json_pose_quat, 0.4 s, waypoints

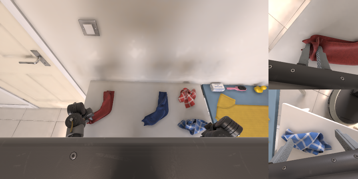R 235 -422 862, 0 0 -100, -51 86 0, 110. L 351 321 776, 1 -1 -100, 50 -86 1, 19. Base. Head 0 60. Camera 116 -1 1608, 50 0 -87, 0 -100 0
{"right": {"position": [0.235, -0.422, 0.862], "rotation": [0.001, -0.265, 0.964, -0.001], "gripper": 0.110}, "left": {"position": [0.351, 0.321, 0.776], "rotation": [0.006, 0.966, 0.260, 0.005], "gripper": 0.019}, "base": [0.000, 0.000, 0.000], "head": [0.000, 1.046]}

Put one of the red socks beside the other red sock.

{"right": {"position": [0.236, -0.421, 0.862]}, "left": {"position": [0.351, 0.322, 0.773], "rotation": [0.002, 0.965, 0.264, -0.001], "gripper": 0.018}}
